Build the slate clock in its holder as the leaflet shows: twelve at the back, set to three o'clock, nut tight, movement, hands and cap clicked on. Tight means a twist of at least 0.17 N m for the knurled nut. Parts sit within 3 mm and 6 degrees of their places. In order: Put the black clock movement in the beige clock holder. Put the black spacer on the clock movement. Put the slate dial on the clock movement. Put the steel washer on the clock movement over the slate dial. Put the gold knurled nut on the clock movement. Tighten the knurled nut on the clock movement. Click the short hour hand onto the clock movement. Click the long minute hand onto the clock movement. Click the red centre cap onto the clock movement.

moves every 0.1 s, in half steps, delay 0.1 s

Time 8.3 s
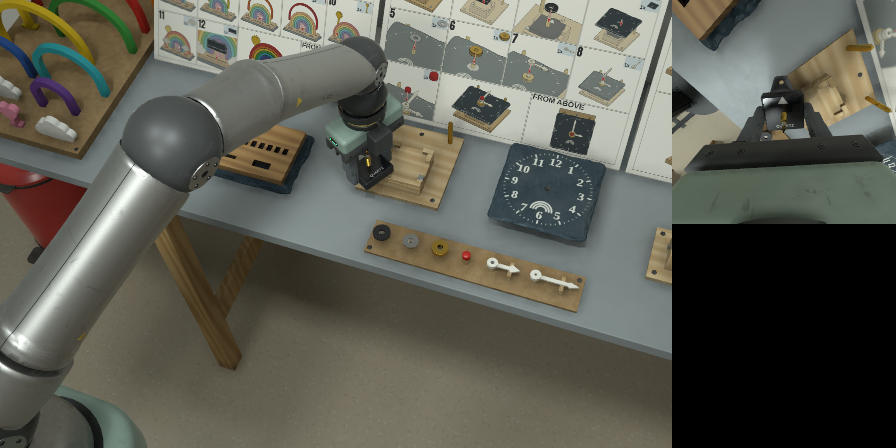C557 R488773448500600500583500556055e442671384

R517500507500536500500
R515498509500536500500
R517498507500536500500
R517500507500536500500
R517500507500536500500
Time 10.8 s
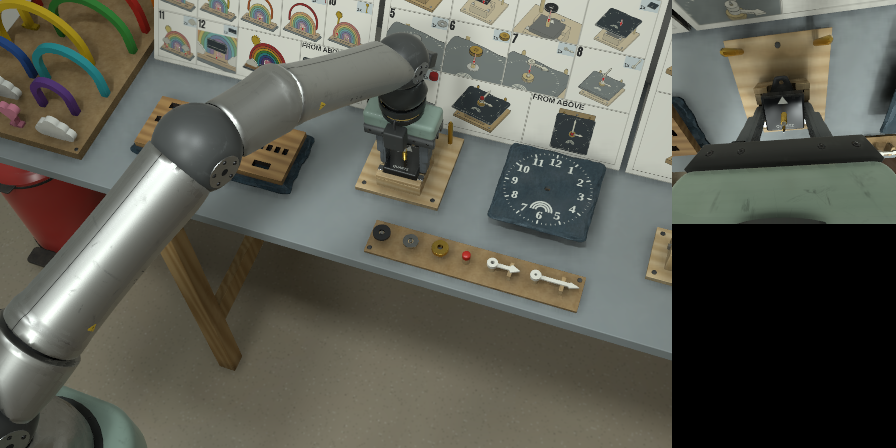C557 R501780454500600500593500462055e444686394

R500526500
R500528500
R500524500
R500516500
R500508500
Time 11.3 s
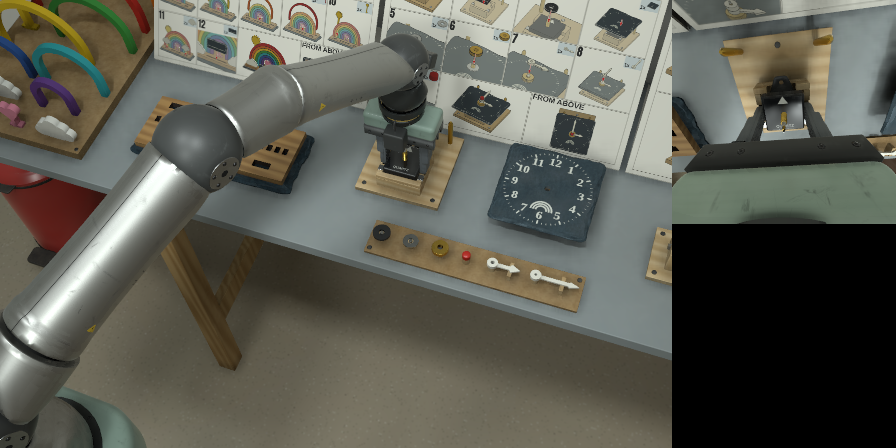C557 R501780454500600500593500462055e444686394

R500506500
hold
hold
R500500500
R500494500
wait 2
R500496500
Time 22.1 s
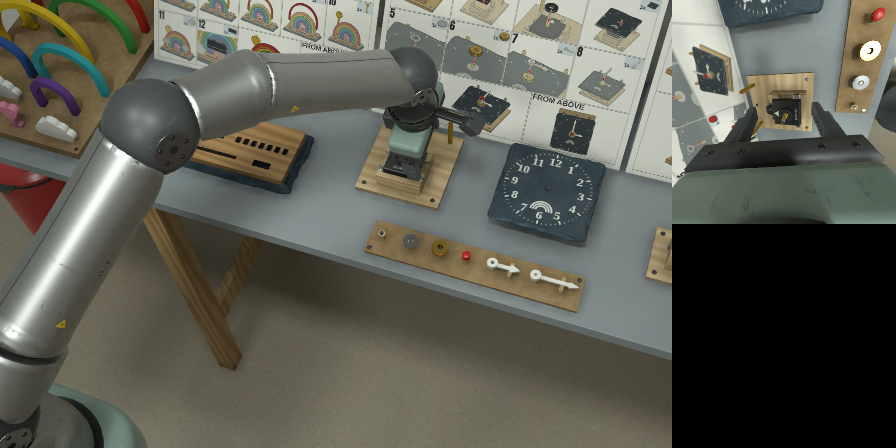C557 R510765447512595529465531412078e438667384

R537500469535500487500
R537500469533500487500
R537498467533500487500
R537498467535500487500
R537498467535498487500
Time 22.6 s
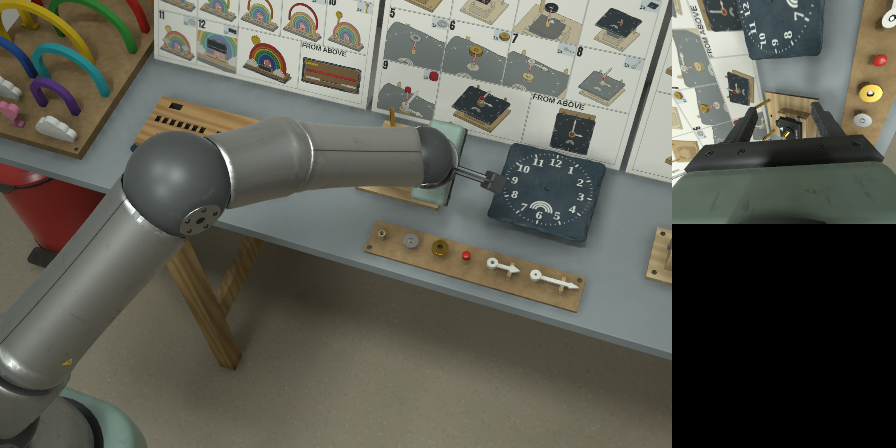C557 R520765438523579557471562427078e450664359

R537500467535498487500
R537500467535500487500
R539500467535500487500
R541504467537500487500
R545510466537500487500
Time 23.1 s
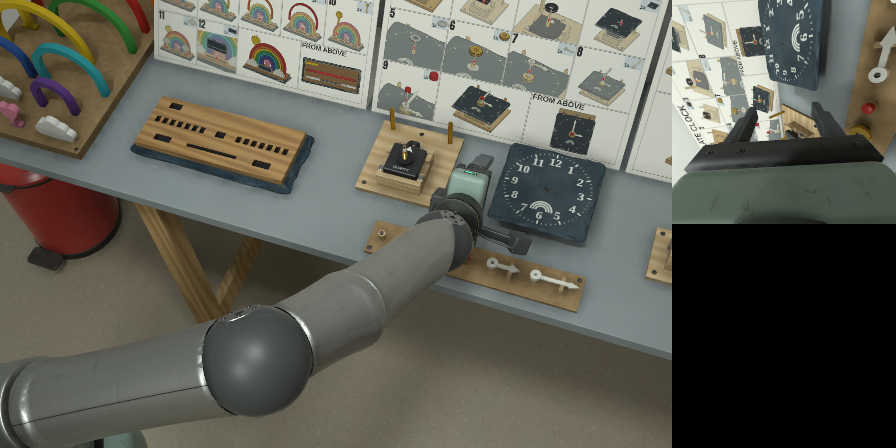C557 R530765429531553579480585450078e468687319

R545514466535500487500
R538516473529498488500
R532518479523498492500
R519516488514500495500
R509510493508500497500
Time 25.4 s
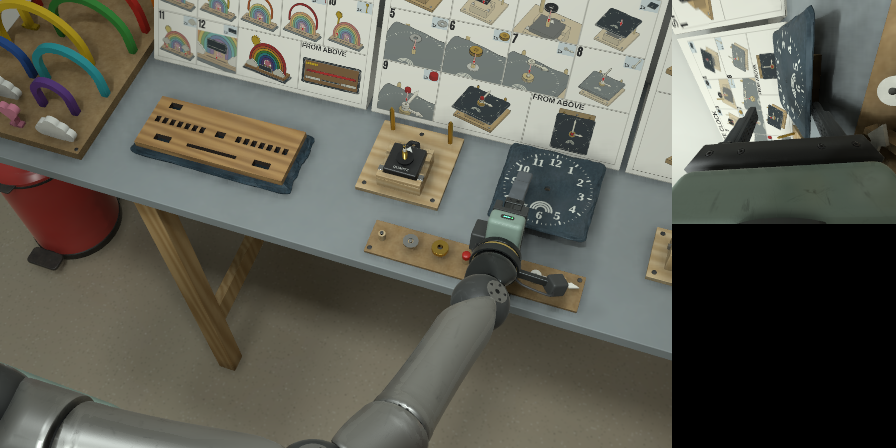C557 R543773430535529589490596473055e473724310

R500498500500500500460
hold
R500500500
hold
hold
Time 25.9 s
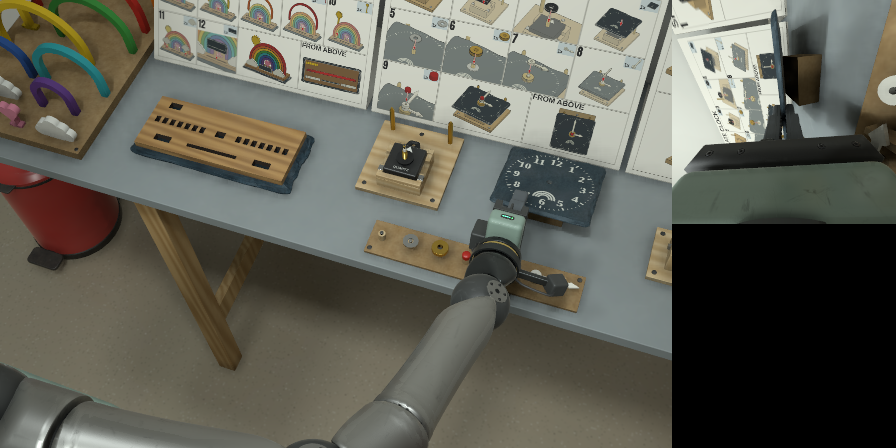C557 R543773431535529589489596473006e473724310

hold
hold
R498484500500500500500
R492470501504500498500
R477462508515500493500
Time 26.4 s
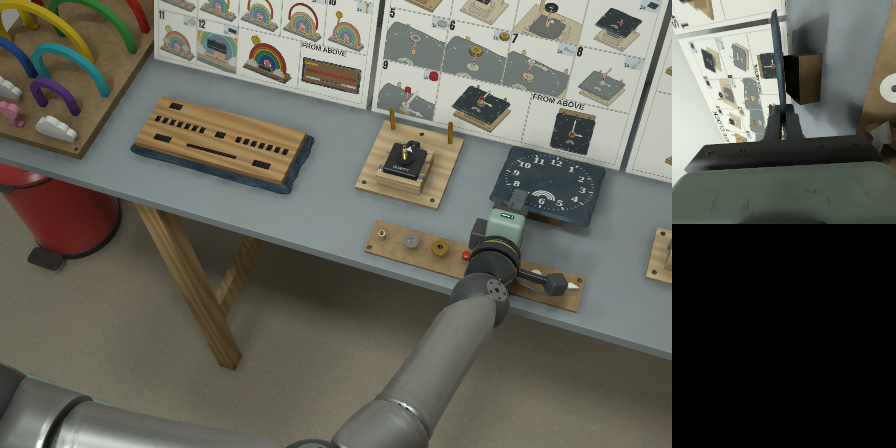C557 R543770431535528589489596474006e473722309

R463468513527500490500
R449472516531500487500
R432476518531500487500
R418482523525500490500
R410488525515500493500
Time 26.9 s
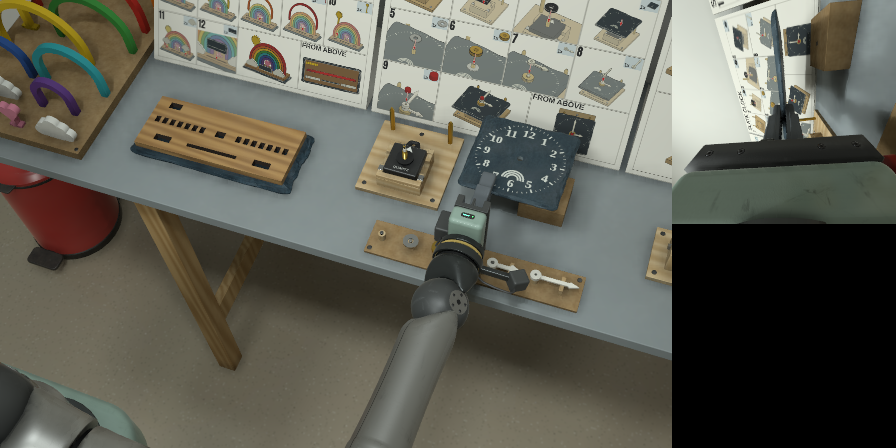C557 R527764435537503593498600497006e464756301

R410492525506498497500
R414498525e474548500
R414498525e484526499
R407496526e492512499
R414496523e498506502
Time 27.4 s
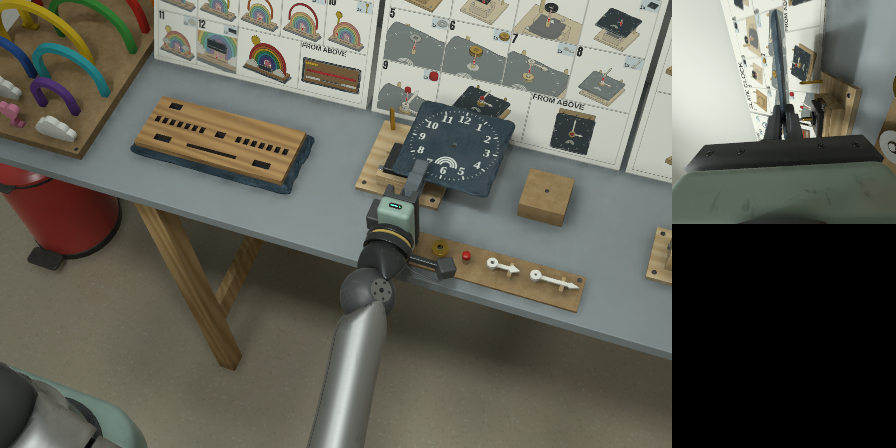C557 R503763442537501593499600499006e458768300

R426498520e500506504
R445502515e500506506
R463508511e498506506
R481510506e498506504
R492510503502500498500e498506502
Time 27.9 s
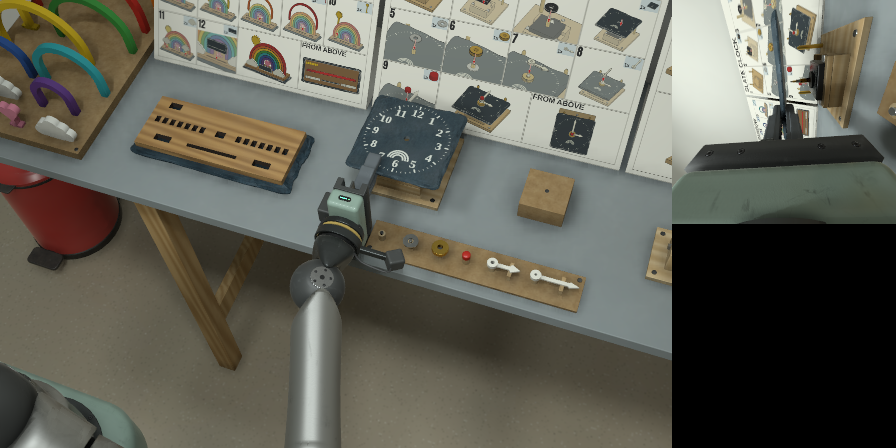C557 R489765446537501593499600499006e458768301

hold
R500500500502500498500
hold
hold
hold
R500508500502498498500
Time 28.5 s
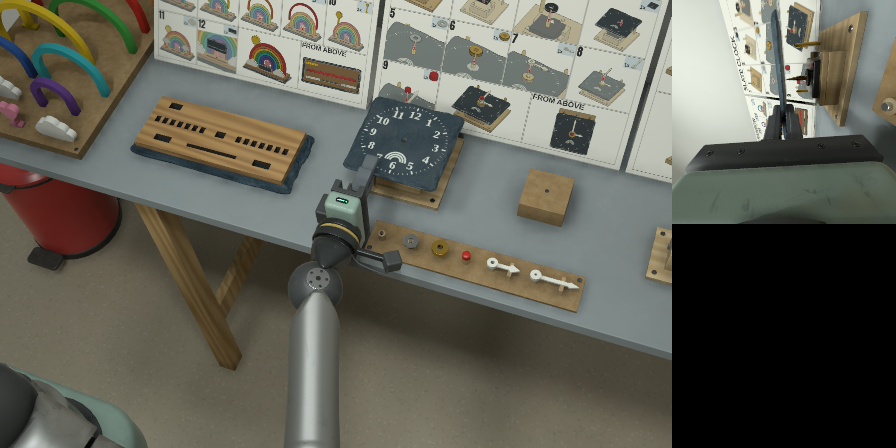C557 R489766446537500593500600500006e458768301

R500516500502496498500e496506498
R502520500e498502498
R500520500e498502500
R498516500e496506500
R500510500e496506500
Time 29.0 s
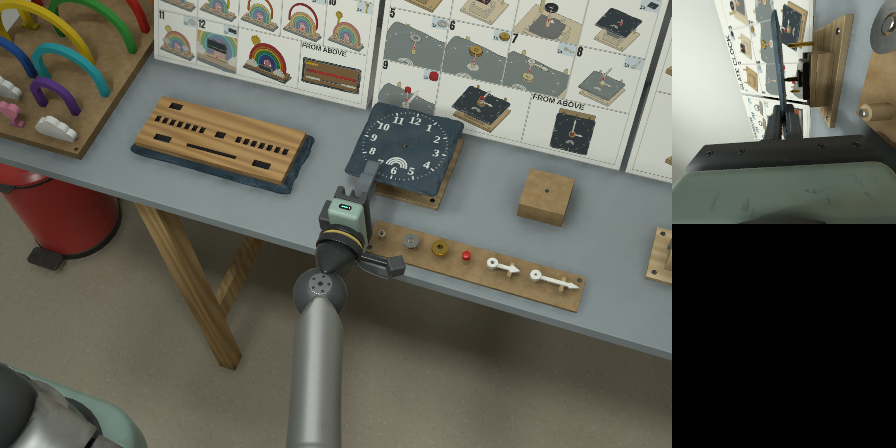C557 R489770446535500594500600500006e458768301

Re498506500
hold
hold
hold
R502502498
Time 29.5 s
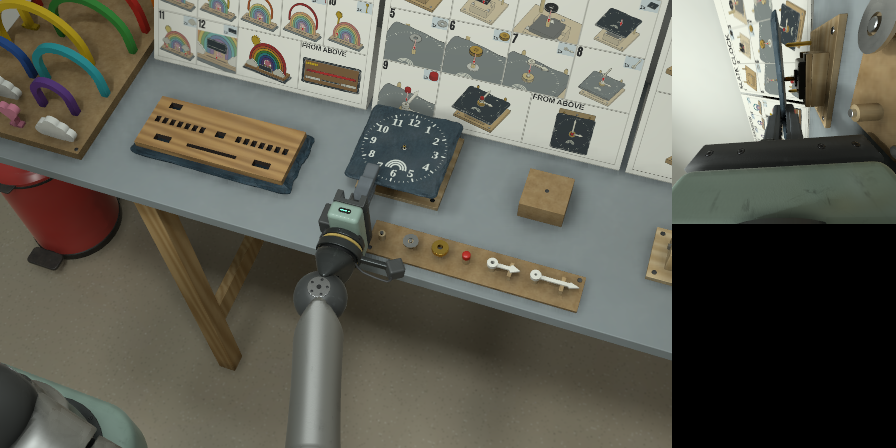C557 R489771446535499594501600501006e457769301

hold
R504502498
Re510480499
hold
hold
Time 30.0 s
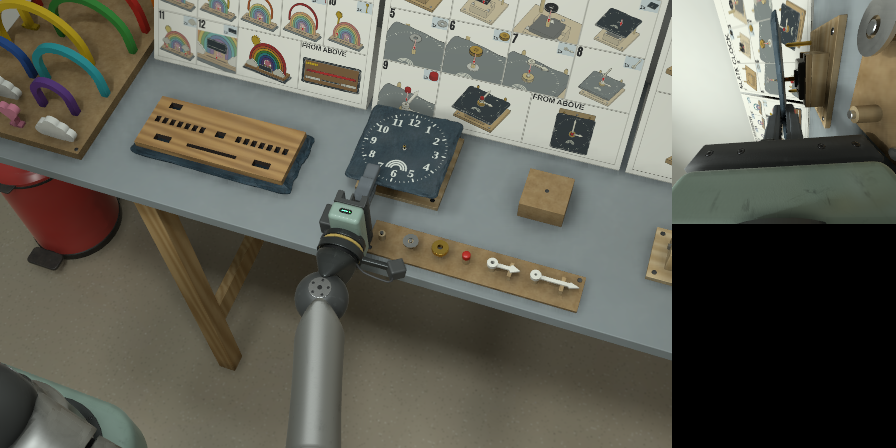C557 R489772446535500594500600500006e458767301

R500498500
hold
hold
R500502500498500500500
R500508500494500501500e524456502
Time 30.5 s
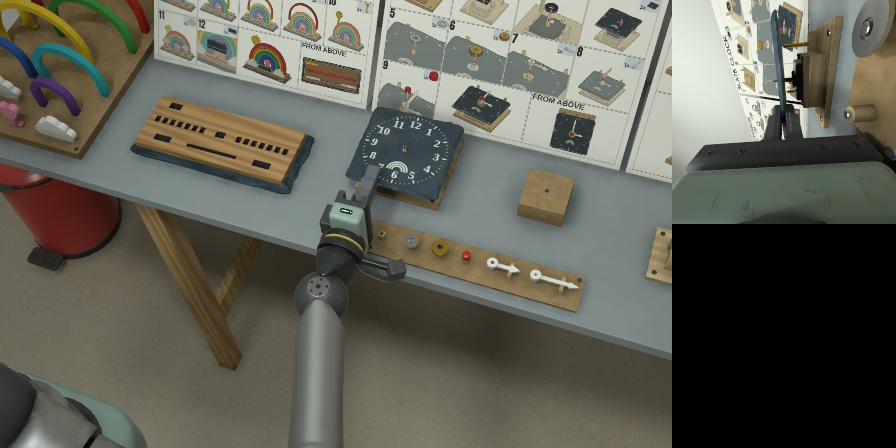C557 R489772446535501594499600499006e459765301

R500510500492500501500e528446504
R500506500494500501500e518462503
R500502500e508484503
R500500500500500498500e500500500
Re496508498
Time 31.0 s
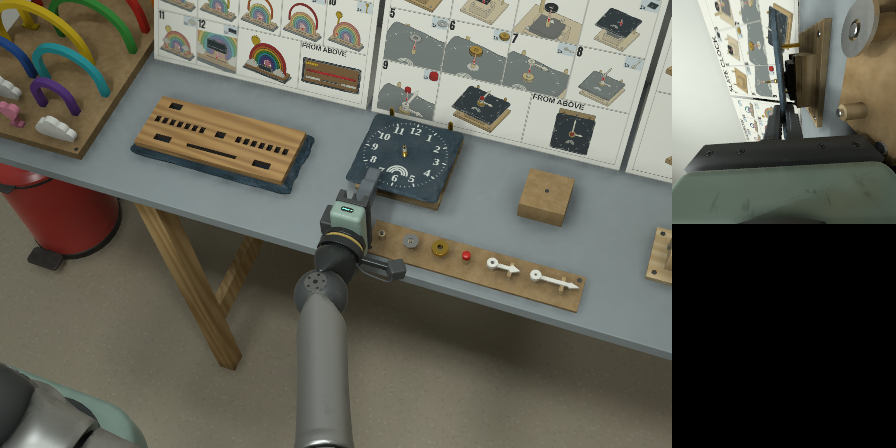C557 R489774446535507594498600494006e464756301

hold
R500498500500500498522
R500498500500500500500
R500502500
hold
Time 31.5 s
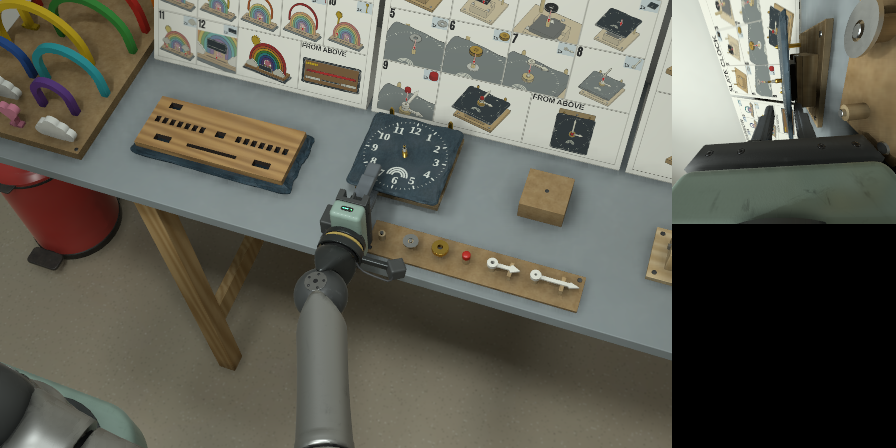C557 R489774446535507594498600493028e464755301

hold
hold
R493498485
R487494469e497478470
R485488461494500503500e509438469
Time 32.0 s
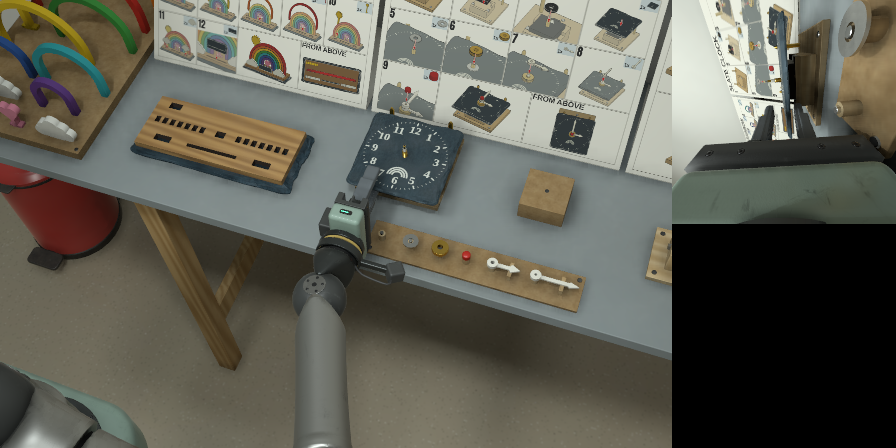C557 R488773442535507593498600494028e463754298

R487484465483500507500e518404475
R492482477475500510500e530360502
R499484490469500511500
R504486494467500511500
R507488493467500513508
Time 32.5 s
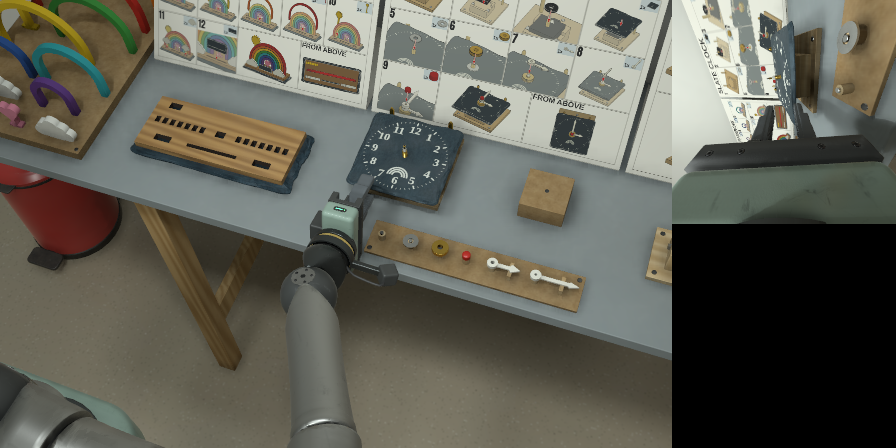C557 R487769436533531589489595471028e470717300

R511494491467500513500
R513498489465500513500
R515502485465500513500
R517502485465500513500
R519506484467502513500
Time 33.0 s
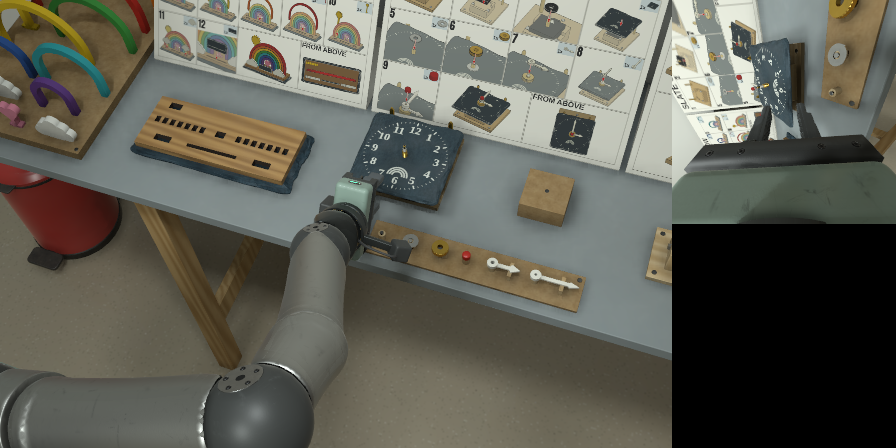C557 R490769433527561574478579443036e463677319

R520508482467502511500
R520508480465500513500
R520506482465500513500
R520504482467500511500
R520504478467500511500
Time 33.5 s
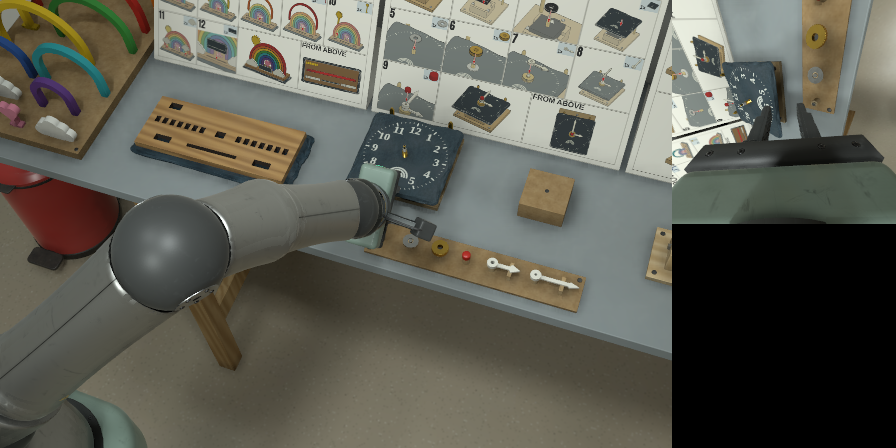C557 R496771428519584551470555422036e446656349

R520506478465500513500
R520508480465500513500
R518512479465502513500
R514516479465502511500
R509522483465500511500
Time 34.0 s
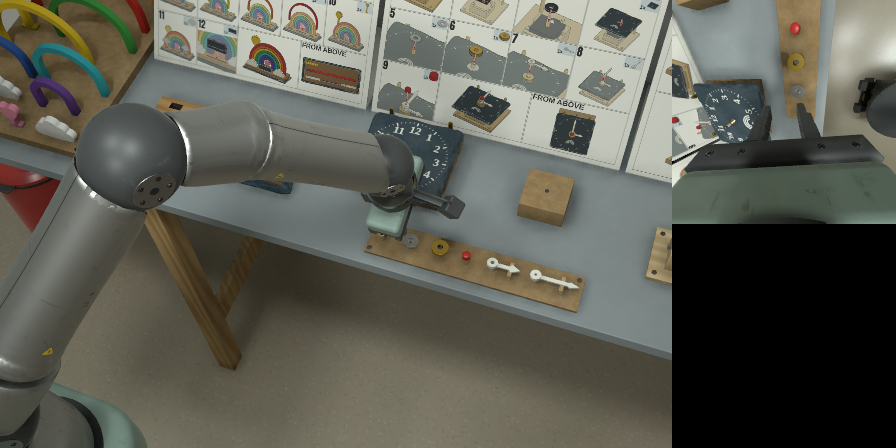C557 R501772422508597523464524410036e437657372

R507528485465500511500
R505526488471500510500
R501520492481500506500
R500514494490500505500
hold
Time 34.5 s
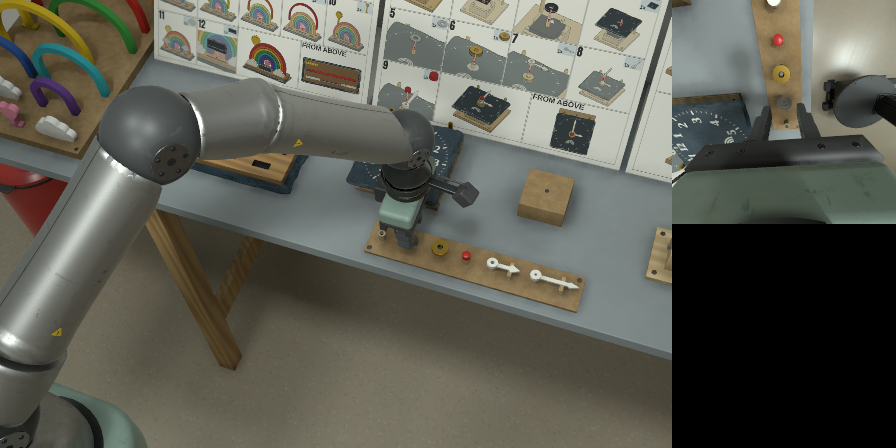C557 R501778420500600501463501407036e438666382

R500502500498500500500
hold
hold
R500502500
hold
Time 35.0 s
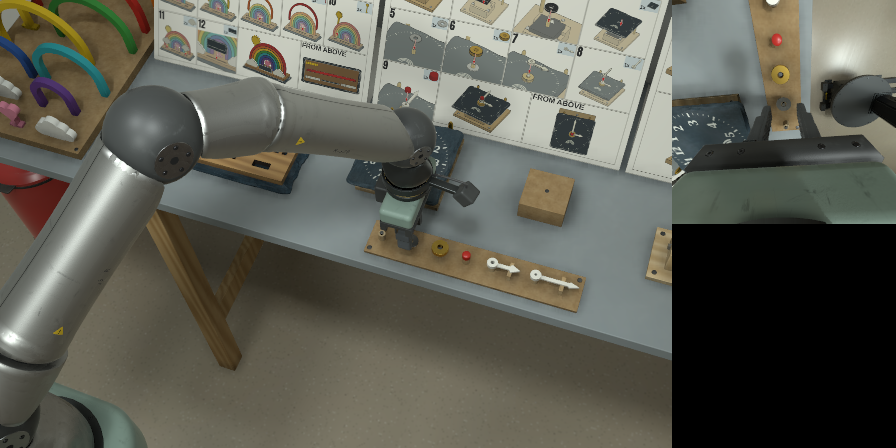C557 R501778420500600500463500407036e438666383

hold
R500510500
R500518500
R500522500
R500520500
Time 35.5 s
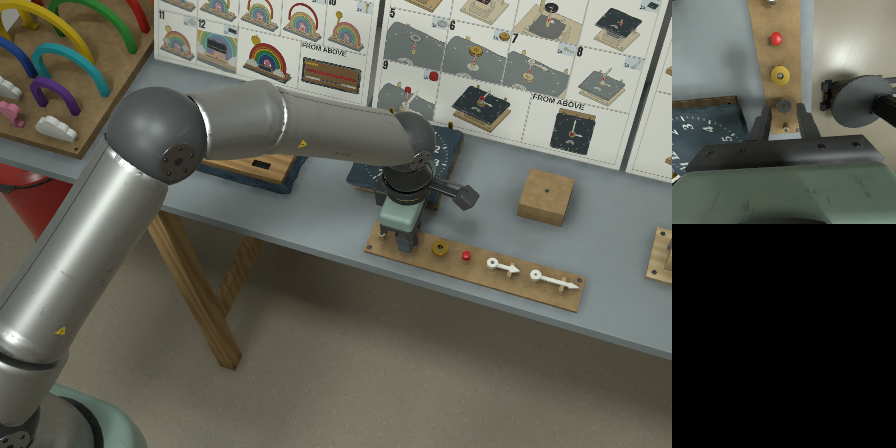C557 R501781420500600500463500407036e439668384

R500516500
R500510500
hold
hold
R500500500500500500495
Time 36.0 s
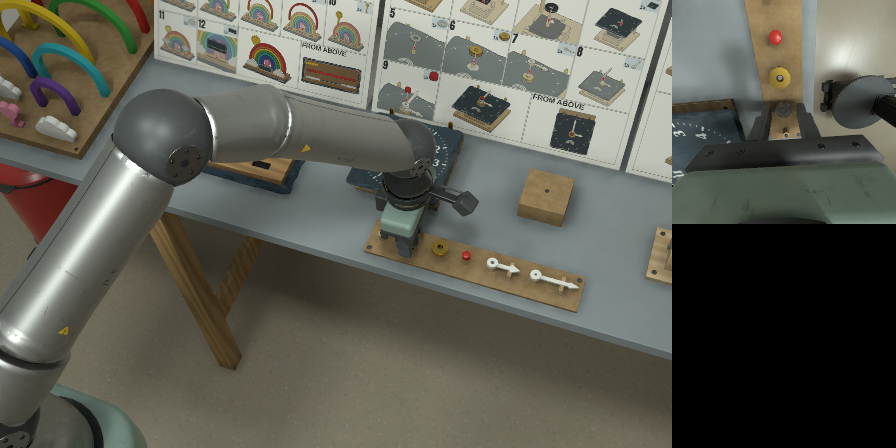C557 R501784420500600500463500407036e440669384

hold
R500500500500500500495
hold
R500500500500500500495
hold
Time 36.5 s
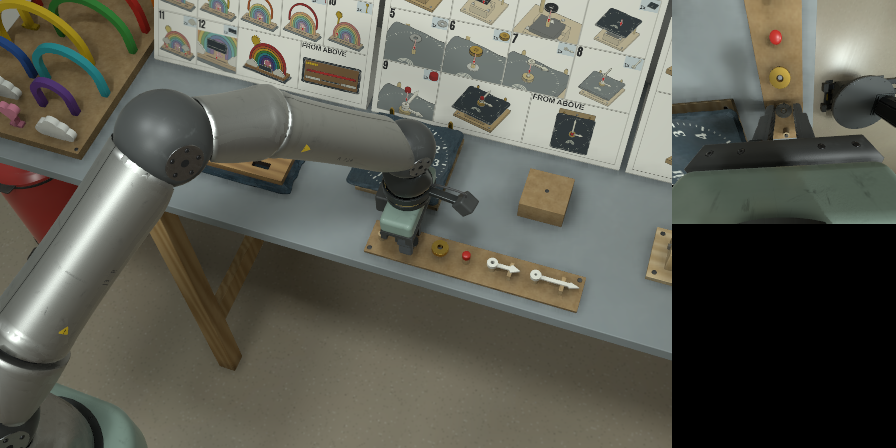C557 R501784420500600500463500407024e440669384

R500500500500500500495
hold
R500500500500500500495
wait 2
R500482500
R500462502500498500500
R499440510500490500500
R500430522500482500500
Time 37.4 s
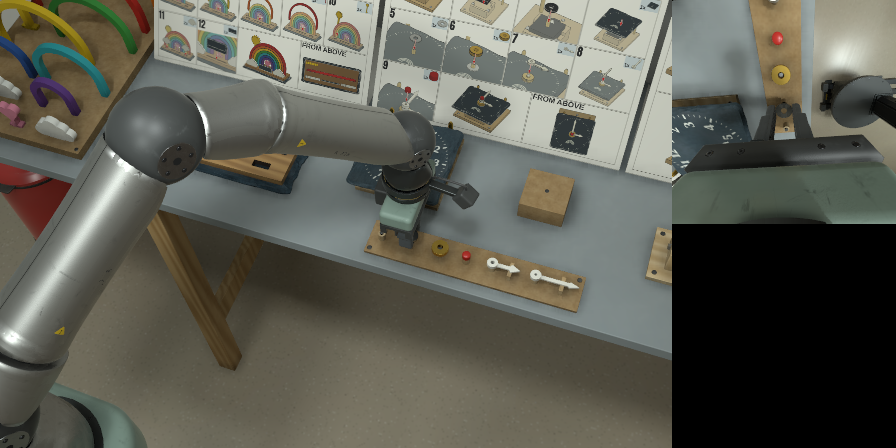C557 R501776421500600500466500406023e438665383

R499440534500474500500
R500460542500468500500
R500480544500464500500
R498488544500464500500
R498492544500464500500
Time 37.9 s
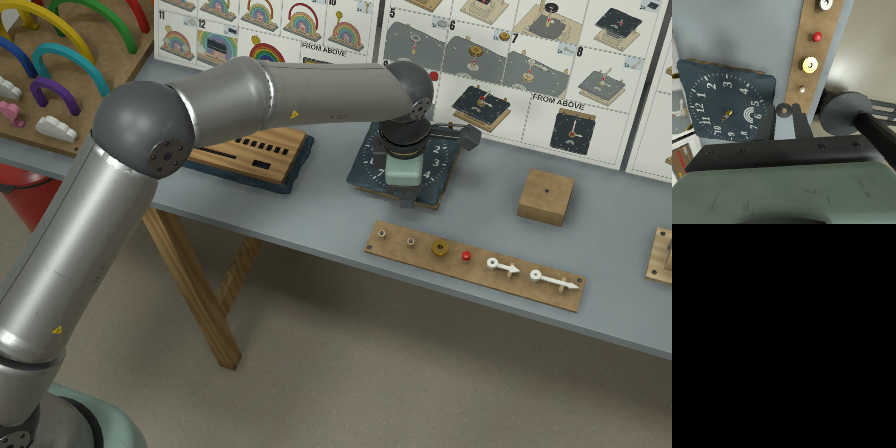C557 R501766431500600500496500400023e437665384

R498494546500464500500
R500498546500464500500
R500496546500464500500
R498496544500466500500
R498494544500466500500
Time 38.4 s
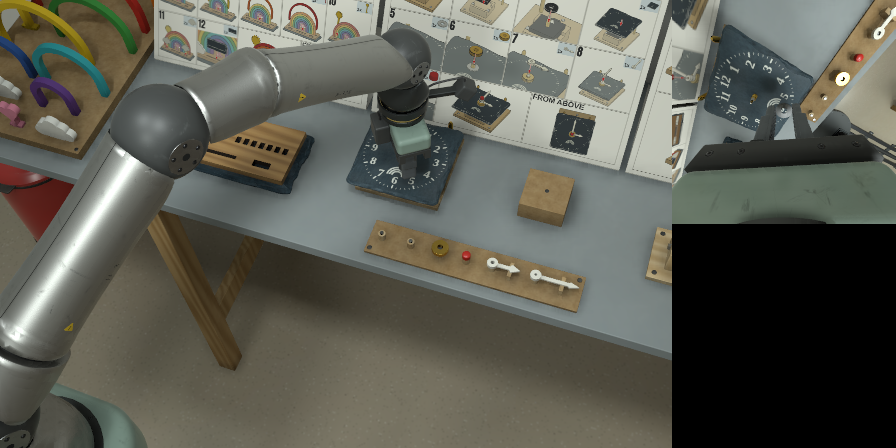C557 R501765444500600500530500404023e439671388

R500496544500464500500
R500498542500466500500
R499506532500474500500
R500512520500482500500
R501512510
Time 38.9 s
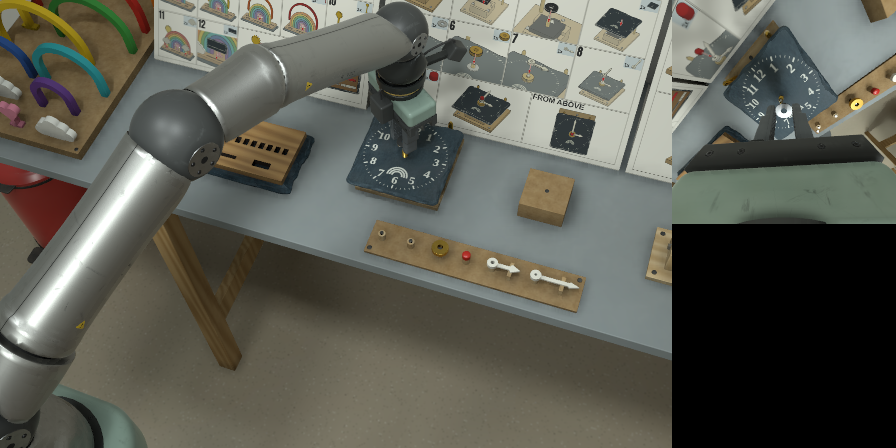C557 R501765453500600500554500416023e441679392

R500510504
hold
hold
hold
R500510500
R500518500
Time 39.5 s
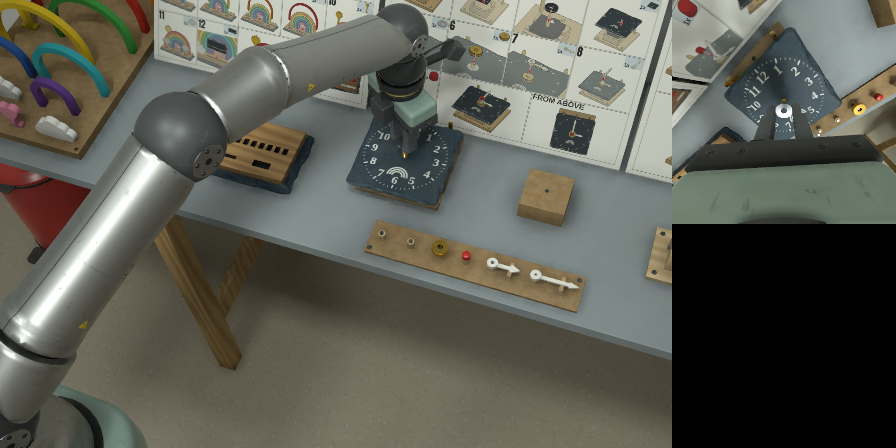C557 R501767454500600500555500416023e441680393

R500522500
R500522500
R500518500
R500512500
hold
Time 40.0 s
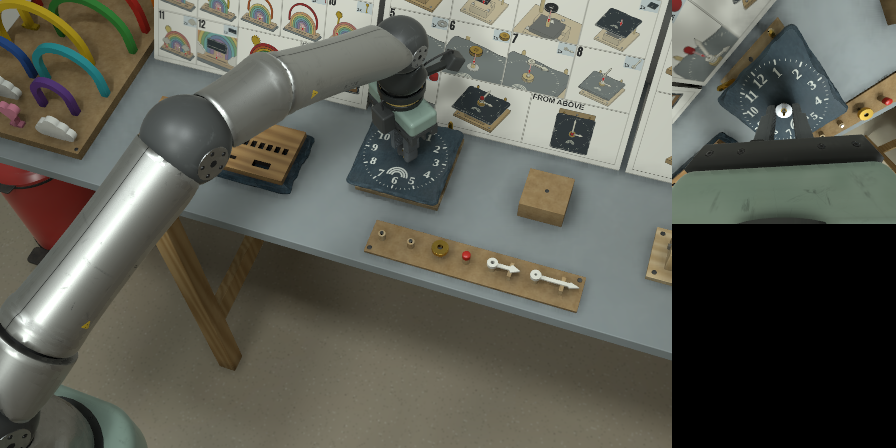C557 R501772454500600500555500416023e442682393

hold
hold
R500504500
R500510500
R500512500
R500508500
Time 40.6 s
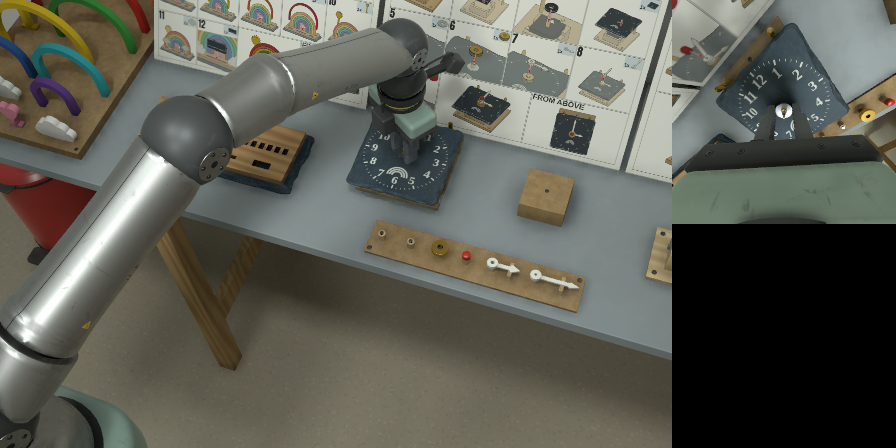C557 R501774454500600500555500416023e442683394

hold
hold
R500500500500498500511
hold
hold
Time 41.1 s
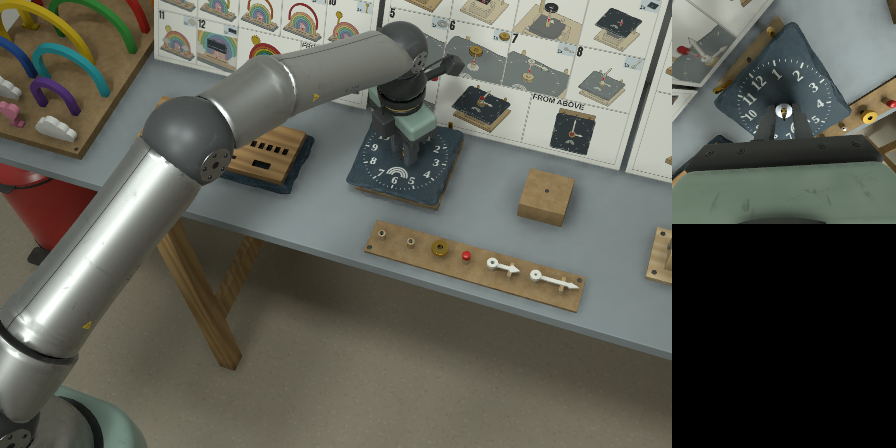C557 R501774454500600500556500417034e442683394

hold
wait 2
R500482500
R500464498500500500503
R503454488500492500500
R508458475500482500500
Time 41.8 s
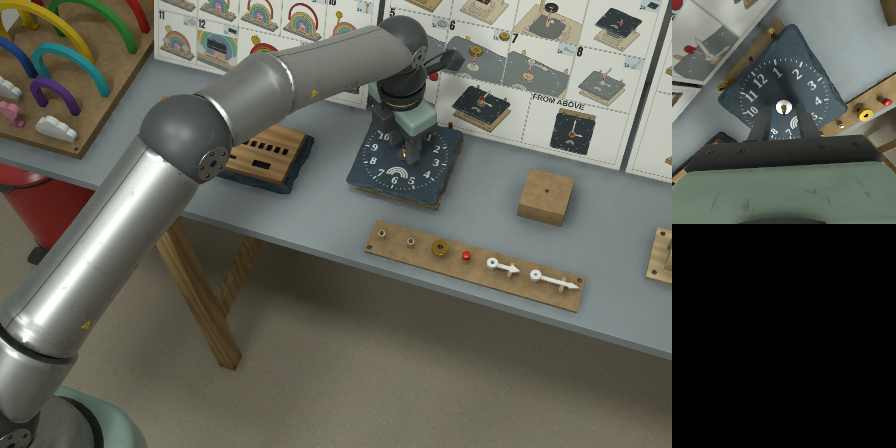C557 R501769454500600500556500417037e441680392

R511474463500472500500
R512494457500466500500
R514504455500464500500
R516502455500464500500
R514502455500464500500
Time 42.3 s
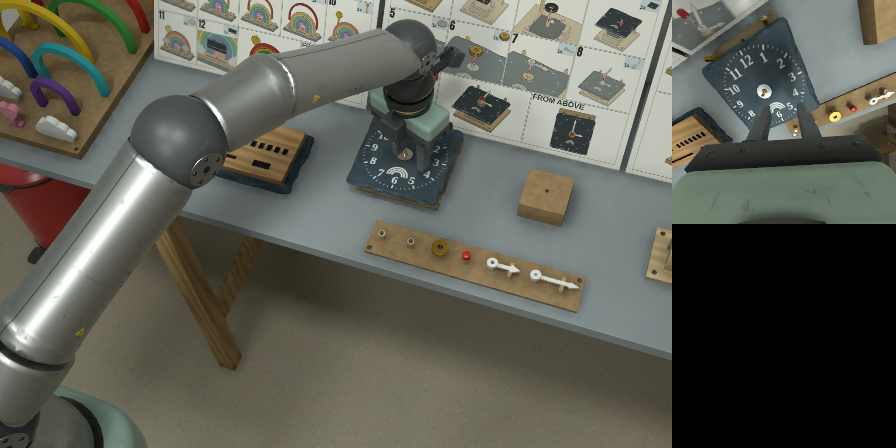C557 R504765443500600500577500437037e443673384

R514504453500464500500
R514502453500464500500
R514502453500464500500
R514504455500464500500
R514504453498464500500
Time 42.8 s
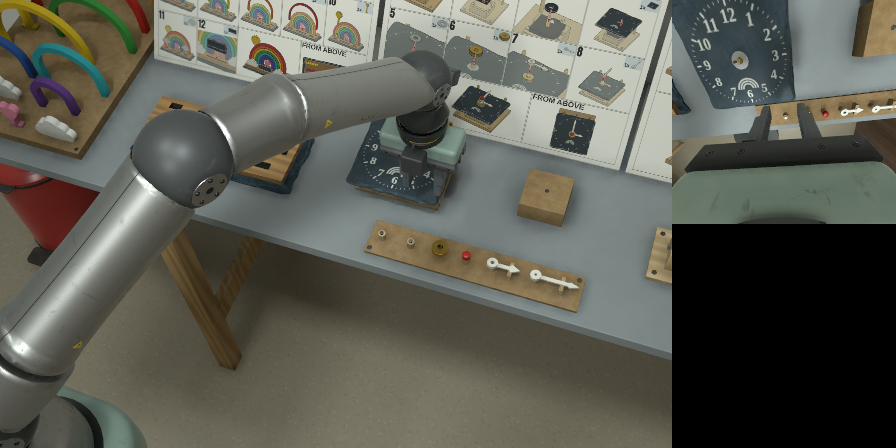C557 R508766430500600501594500467037e446669375

R514508453498464500500
R514514455500466502500
R512524457500468502500
R511532465500472500500
R508536477500482500500
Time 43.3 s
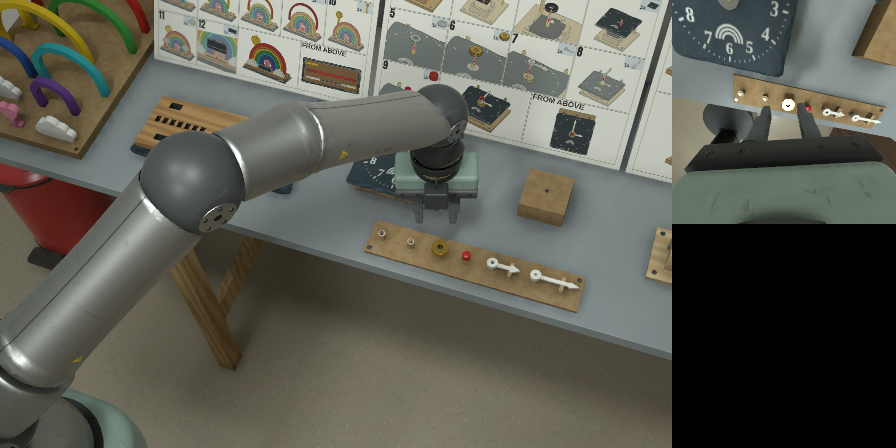C557 R512770418500600500600500499037e450668368

R503536486500490500500
R500524494
R500512498
hold
hold
